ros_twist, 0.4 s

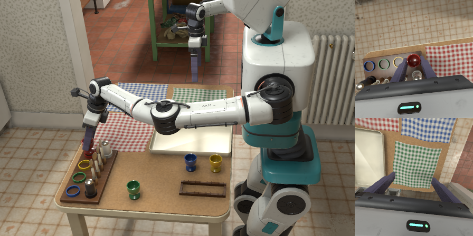R 331 -298 169, 0 0 -100, 0 -100 0, 128. L 695 101 76, 34 0 -94, 2 -100 0, 44. Base. Camera 157 1235 1017, 14 -80 -58, -99 -14 -5

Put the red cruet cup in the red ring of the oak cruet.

right_twist: {linear: {x: 0.000, y: 0.000, z: 0.000}, angular: {x: 0.00, y: 0.00, z: 0.00}}
right_gripper: {position: 0.128}
left_twist: {linear: {x: 0.001, y: -0.002, z: -0.018}, angular: {x: 0.00, y: 0.00, z: 0.00}}
left_gripper: {position: 0.039}
cmd_vel: {linear: {x: 0.000, y: 0.000}, angular: {z: 0.000}}
